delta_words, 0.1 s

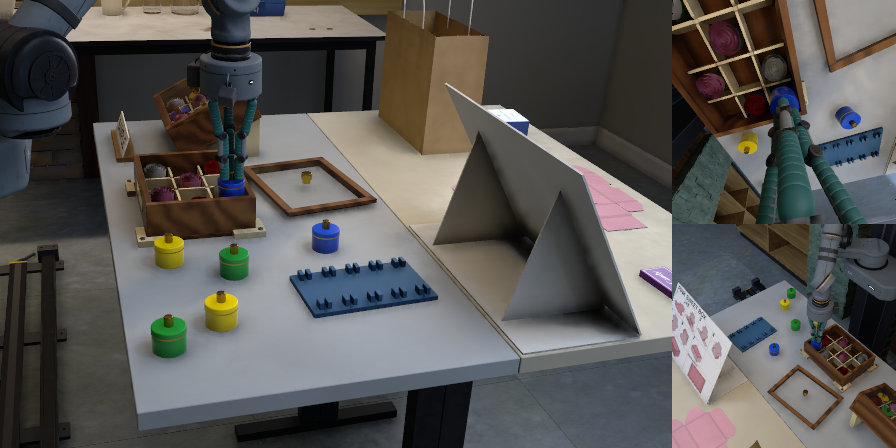R -152 530 1328, 0 100 1, 71 0 71, 11. Base. Camera 1435, 2 42 91, 100 -5 0

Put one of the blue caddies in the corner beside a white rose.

R down 19 near 1 tipaway 0 close 11
